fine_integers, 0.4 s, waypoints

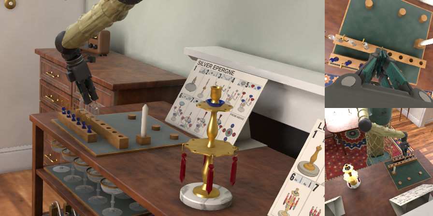R 650 106 143, 42 2 -91, 3 -100 0, 1. Base. Camera -111 -1728 657, 49 83 -26, 87 -49 7
64985,10623,14325,-30582,-472,-6734,150,0,0,0

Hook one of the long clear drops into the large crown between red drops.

64783,7494,19919,-30591,-539,-6706,0,2,0,3
